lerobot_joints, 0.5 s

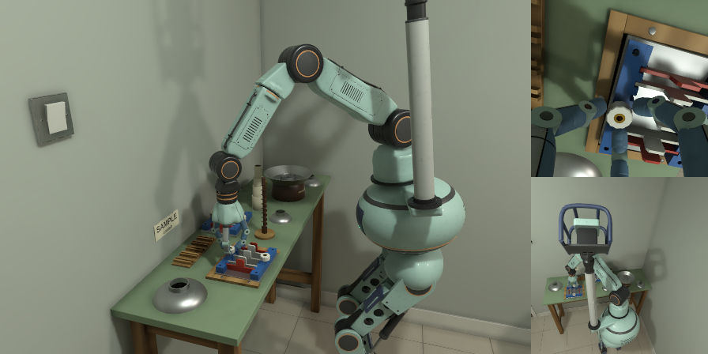R joints -31 44 93 -8 36 -118, 437 285 51, 0 -1 -100, -91 42 0, 31, tips 0 -24 146, 21 12 146, -20 12 146. Torso joints 265. Base. Camera 126 1280 634, 19 -92 -33, -98 -19 -2
{"j1.pos": -31.4, "j2.pos": 44.4, "j3.pos": 93.0, "j4.pos": -7.9, "j5.pos": 36.2, "j6.pos": -117.8, "grip.pos": 22, "thumb_x.pos": 0.0, "thumb_y.pos": -23.8, "thumb_z.pos": 146.1, "index_x.pos": 20.5, "index_y.pos": 12.2, "index_z.pos": 146.5, "middle_x.pos": -20.4, "middle_y.pos": 11.8, "middle_z.pos": 146.4, "t1.pos": 265.0, "forward.pos": 0.0, "left.pos": 0.0, "turn_left.pos": 0.0}

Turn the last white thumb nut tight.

{"j1.pos": -31.4, "j2.pos": 44.6, "j3.pos": 93.1, "j4.pos": -7.8, "j5.pos": 35.7, "j6.pos": -166.3, "grip.pos": 15, "thumb_x.pos": 0.0, "thumb_y.pos": -18.5, "thumb_z.pos": 146.2, "index_x.pos": 15.4, "index_y.pos": 8.9, "index_z.pos": 146.6, "middle_x.pos": -15.2, "middle_y.pos": 8.7, "middle_z.pos": 146.5, "t1.pos": 265.0, "forward.pos": -0.3, "left.pos": -0.1, "turn_left.pos": 0.0}
